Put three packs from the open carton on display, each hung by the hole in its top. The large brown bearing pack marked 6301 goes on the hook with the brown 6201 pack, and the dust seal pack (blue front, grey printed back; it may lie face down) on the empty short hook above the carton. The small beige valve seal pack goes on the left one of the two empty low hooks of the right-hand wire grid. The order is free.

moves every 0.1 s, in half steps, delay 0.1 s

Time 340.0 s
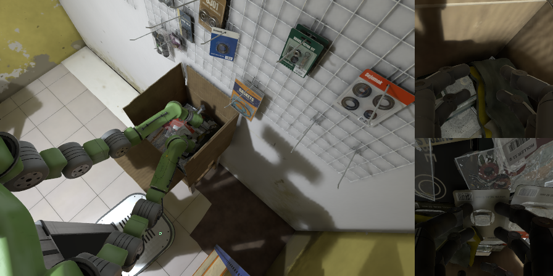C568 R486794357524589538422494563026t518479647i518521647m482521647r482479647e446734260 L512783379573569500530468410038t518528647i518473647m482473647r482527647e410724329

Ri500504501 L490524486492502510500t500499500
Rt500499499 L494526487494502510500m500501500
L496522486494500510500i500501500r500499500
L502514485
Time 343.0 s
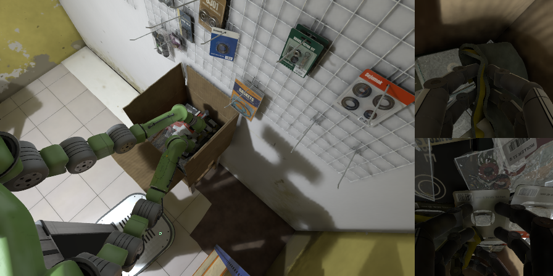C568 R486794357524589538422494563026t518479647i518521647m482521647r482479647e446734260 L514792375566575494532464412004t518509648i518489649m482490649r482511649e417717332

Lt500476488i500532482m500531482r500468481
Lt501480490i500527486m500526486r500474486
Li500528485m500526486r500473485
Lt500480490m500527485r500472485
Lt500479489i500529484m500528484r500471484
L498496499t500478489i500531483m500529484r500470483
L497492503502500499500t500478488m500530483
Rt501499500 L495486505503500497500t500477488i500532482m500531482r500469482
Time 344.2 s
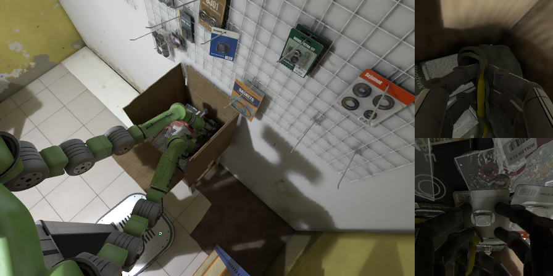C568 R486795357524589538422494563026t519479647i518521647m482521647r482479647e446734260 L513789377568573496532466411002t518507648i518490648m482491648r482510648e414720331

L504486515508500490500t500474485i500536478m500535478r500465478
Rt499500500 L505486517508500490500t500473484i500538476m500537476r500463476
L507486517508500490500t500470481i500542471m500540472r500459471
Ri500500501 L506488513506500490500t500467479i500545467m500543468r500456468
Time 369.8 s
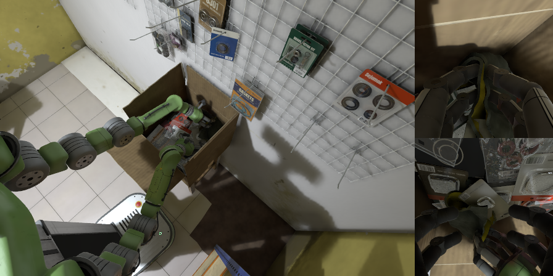C568 R489782354536575556416500555059t518463638i518538638m482538638r482462638e441741246 L512783386573568494526464410001t518507647i518490648m482491647r482509648e415714338

hold
hold
Rt500499500
R498500499
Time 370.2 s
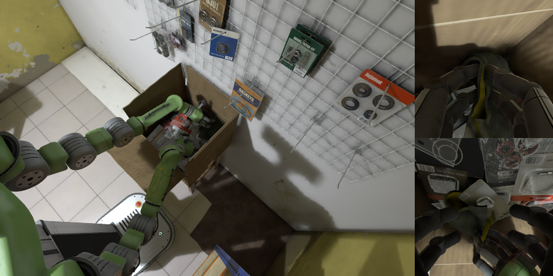C568 R488782354536575556416500555059t518463638i518538638m482538639r482462639e441741246 L512783386573568495526464410001t518507647i518490648m482491647r482509648e415714338

hold
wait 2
Rt500498501i500502501m500501501r500498501
Rt500490506i500510506m500510506r500490506
Rt500477509i500519509m500520509r500480509
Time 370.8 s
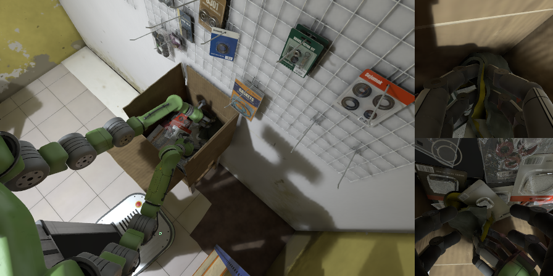C568 R488782355536575556416500555063t518460639i518540639m482539639r482460639e441741246 L512783386573568495526464410001t518507647i518490648m482491647r482509648e415714338

Rt500470506i500525507m500526507r500475507
Rt500480503i500521503m500521503r500479503
Ri500516499m500515499r500484499
Rt500495499i500509499m500508499r500492499
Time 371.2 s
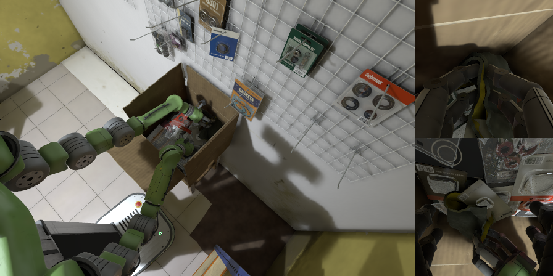C568 R488782355536575556416500555122t518430648i518568647m482568648r482432648e441741246 L512783386573568495526464410001t518507647i518490648m482491647r482509648e415714338

Rt500495498
Rt501497499i500501500
R501498498501500498500t501505500i500496500m500497500r500503500 L499496496
R503496497503502497500t500514500i500491500m500491500r500509500 L500490494
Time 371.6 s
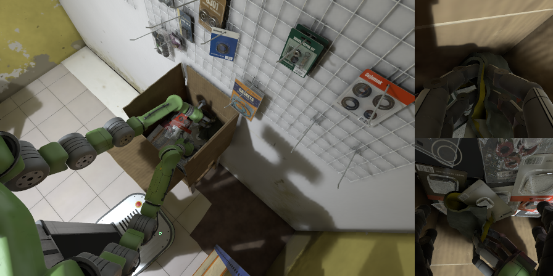C568 R488782355536575556416500555126t518426646i518574647m482574647r482426647e441741246 L512783386573568495526464410001t518507647i518490648m482491647r482509648e415714338

R505494497505502497500i500488500m500489500r500512500 L500482492
R503492497505502497500t500509500i500489500m500489500r500511500 L497478490502498501500
R503494495505502497500t500506500i500489500m500489500r500511500 L497478490503498503500
R501494496505502497500i500489500m500489500r500511500 L499476490
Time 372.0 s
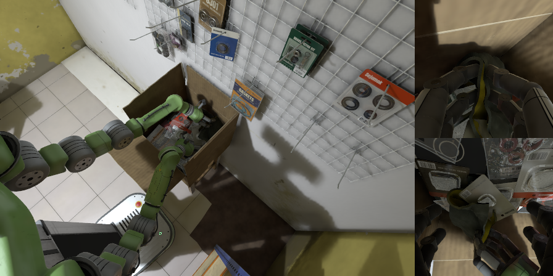C568 R489781354539572558417500556103t518441647i518560647m482561647r482440647e441742245 L513780385573569496528465410001t518507647i518490648m482491647r482509648e414716336

R501494498505502497500t500504500i500489500m500490500r500511500 L500476492501498502500
R501494498505502497500t500505500i500489500m500490500r500511500 L499478490501498502500
R501494498505502497500t500507500i500488500m500489500r500511500 L499478490502498501500
R501494496503502497500t500508500i500488500m500489500r500511500 L500476492502498501500
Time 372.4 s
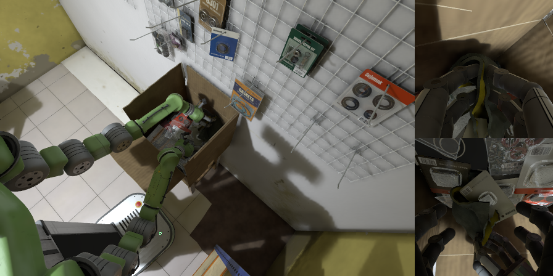C568 R490780354542569560418500557083t518447647i518547647m482548647r482454647e440742243 L513776384571570497529466410001t518507647i518490648m482491647r482509648e412718333

R503492495503502497500t500509500i500488500m500489500r500512500 L500476492503498503500i500547465
R503492497505502497500t500509500i500489500m500488500r500511500 L500478492
R503494497505502497500t500508500i500495500m500495500r500505500 L500478492501498502500
R501494498505502497500t500509500i500496500m500494500r500505500 L499478490501498502500
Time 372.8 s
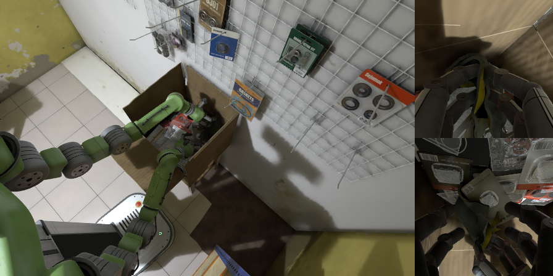C568 R491779354544566561419500558058t518458647i518533647m482534647r482467647e439743242 L513771382570571499531468410001t518507647i518490648m482491647r482509648e412718331

R501494498505502497500t500504500m500498500r500502500 L499476490502498501500
R501494496505500497500t500508499i500485497m500485497r500515497 L499478490503498503500
R501494496505500497500t500502500i500499500m500498500r500501500 L500478492
R501494498505502497500t500505500m500501500r500498500 L500486494
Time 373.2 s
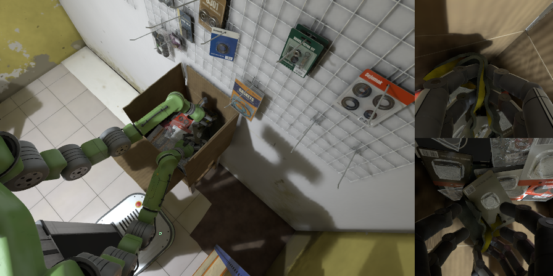C568 R491778354546563563419500559042t518467646i518525646m482526646r482475646e439744241 L513767381569572501533470411001t518507647i518490648m482491647r482509648e411718329

R501494498505502497500
R501494498505502497500
R501494498503502497500
R501496498501502498500 L498498499
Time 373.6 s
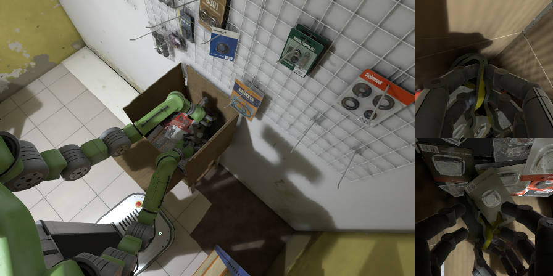C568 R492777353548559565420500560043t518470647i518530647m482529647r482470646e438744239 L513766380569573501533470411001t518507647i518490648m482491647r482509647e411718329

hold
hold
hold
hold
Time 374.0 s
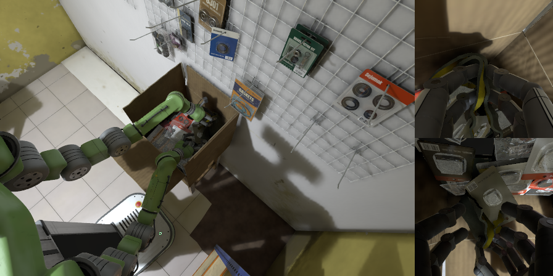C568 R492776353549559564420500561044t518470647i518530647m482530647r482470646e438744239 L513766380569573501533470411001t518507647i518490648m482491647r482509647e411718329

L499498498
L500498500
hold
L499500498
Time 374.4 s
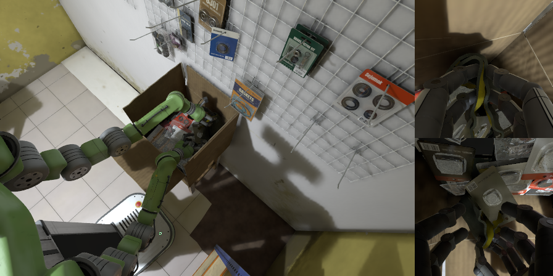C568 R492776353549559564420500561044t518470647i518530647m482530647r482470646e438744239 L513766381569573501533470411001t518507647i518490648m482491647r482509647e411718329

hold
hold
hold
hold
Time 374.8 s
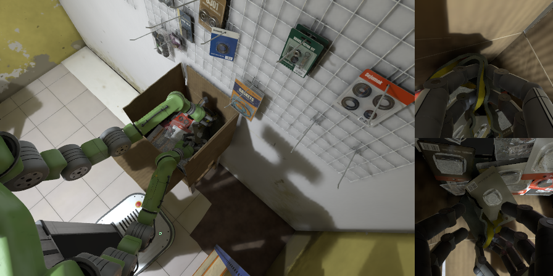C568 R492776353549559564420500561044t518470647i518530647m482530647r482470646e438744239 L513766381569573501533470411001t518507647i518490648m482491647r482509647e412718329

hold
hold
hold
hold
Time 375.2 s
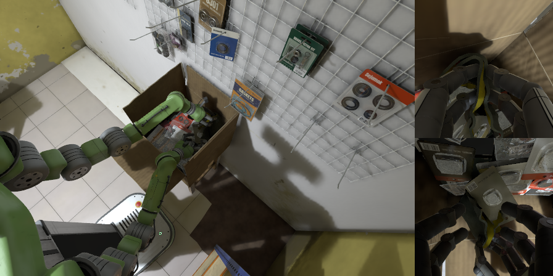C568 R492776353549559564420500561044t518470647i518530647m482530647r482470646e438744239 L513766381569573501533470411001t518507647i518490648m482491647r482509647e411718329

hold
hold
hold
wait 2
R499498498499498498500m500501500 L499496498
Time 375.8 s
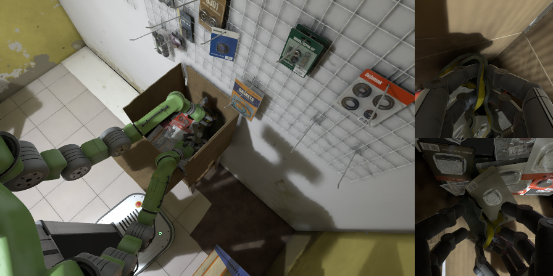C568 R492776353549559564420500561044t518470647i518530647m482530647r482470646e438744239 L513766381569573501533470411001t518507647i518490648m482491647r482509647e411718329

R496494499495492489500t500494500i500506500m500506500r500494500 L498490499501498502500
R490490503489488480500t500488500i500512500m500512500r500488500 L495482497502498501500
R486486504483484475500t500484500i500516500m500516500r500484500 L495478497
R486486504482482472500t500483500i500518500m500518500r500482500 L497476497502498501500
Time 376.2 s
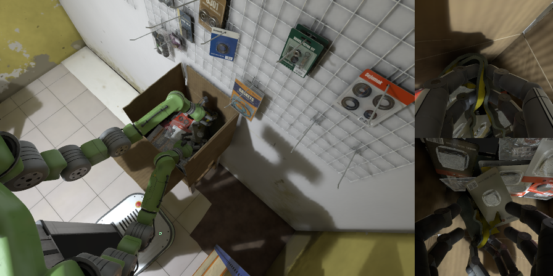C568 R491775354551557564417512555060t518462647i518537647m482537647r482463647e438744239 L513764381568573503534471411001t518507647i518490648m482491647r482509647e411718329

R488488503482482472500t500483500i500518500m500518500r500482500 L495476497
R488488503483482474500t500482500i500518500m500518500r500482500 L495476497502498501500
R488488503485484473500t500485500i500518499m500518499r500482499 L495476497502498501500
R488488503485484473500t500487500i500517499m500517499r500483499 L497474497502498501500
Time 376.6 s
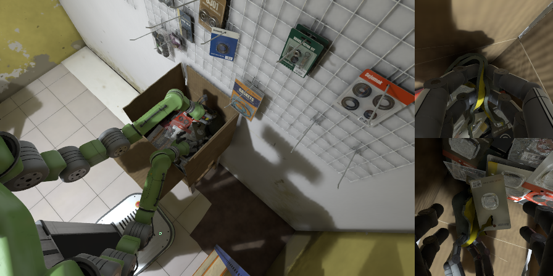C568 R489772355554555564416535540105t518439647i518560647m482560647r482440647e437744240 L512760381567574505536473411001t518507647i518490648m482491647r482509647e411717328

R488488503483482474500r500489500 L497476497502498501500
R490488503483482474500t500493500 L497476497502498501500
R490490503483482474500 L495476497502498501500
R490490503485482473500 L495474497502498501500
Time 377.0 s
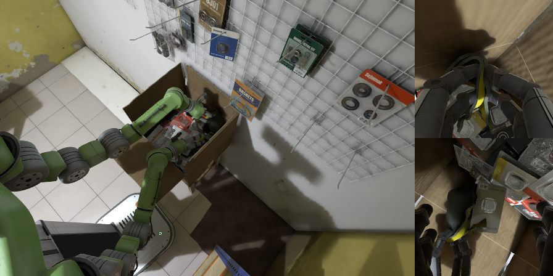C568 R486770356556552564421556524126t518427647i518574646m482574646r482426647e436743240 L511755381566574507538474411001t518507647i518490648m482491647r482509647e411717327

R492490500485484473500 L495476497
R492490500483484474500t500501500 L497476497502498501500
R494490502482482472500 L497476497503498503500
R494490502483482474500 L497476497
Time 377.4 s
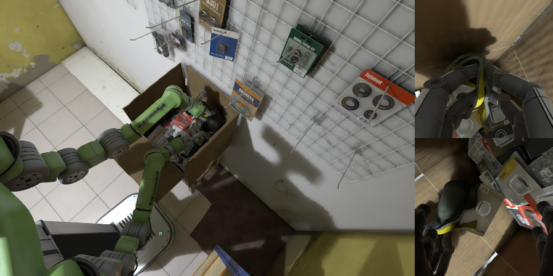C568 R485768357558549565432573506126t518426647i518574646m482574646r482426647e435743240 L511750380566575509540476411001t518507647i518490648m482491647r482509647e410716326

R494490502485482473500 L496478499502498501500
R494490502485482473500 L496482499
R496494501483484474500 L497484497
R496494501483484474500 L497486497
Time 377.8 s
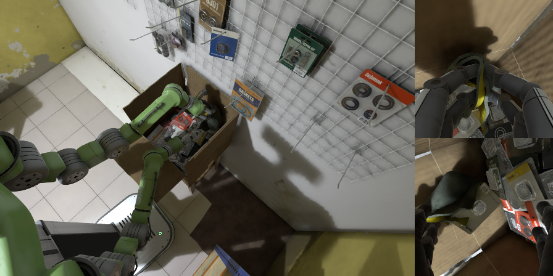C568 R484767358559546567448585488126t518426647i518574646m482574646r482426647e435743239 L510746380565576511541478411001t518507647i518490648m482491647r482509647e411715326

R498492501485482473500 L497488497501498502500
R498492501485482473500 L498490499
R500492500483482474500
R500492500483482474500 L499496498
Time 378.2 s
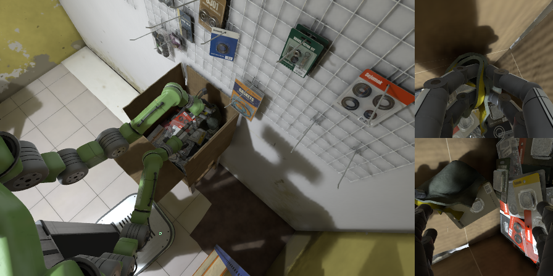C568 R483765358559543569469590471126t518426647i518574646m482574646r482426647e434743239 L510744380564576511542478412001t518507647i518490648m482491647r482509647e411714326

R500494500485484473500
R500496500485484473500 L499498498502500499500
R500494500483482474500
R502494499483482474500 L497498497
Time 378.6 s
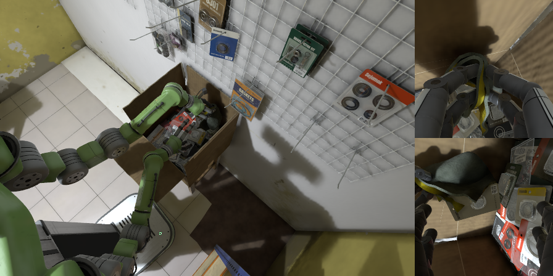C568 R484764359558540571492590457126t518426647i518574646m482574646r482426647e435743238 L510744380564576512542479412001t518507647i518490648m482491647r482509647e411714326

R502492499484482471500
R502494499485484473500
R502496499486484477500 L499498498
R501496498487486481500
